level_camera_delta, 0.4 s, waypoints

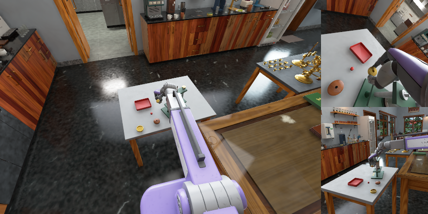R -18 744 711, -1 100 0, -55 0 84, 6, tips 15 27 122, 15 65 123, 7 32 71, -8 28 65, -17 31 57. Base. Head -12 49. Camera 920, 0 75 66, 100 0 0

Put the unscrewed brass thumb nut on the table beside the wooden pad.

R497601499500499500494t502512496i502487497m500500500r500500499l501499502 B500500500
